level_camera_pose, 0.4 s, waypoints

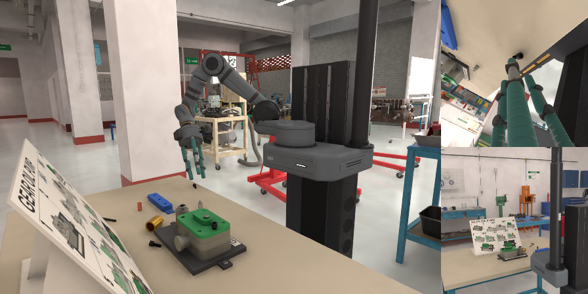R -96 288 964, 20 76 -62, -23 65 72, 39. Base. Camera 1139, -1 19 98, 100 3 0
R476572491520576438477565572039 B500500500

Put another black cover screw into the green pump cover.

R473580490520576438476565572023
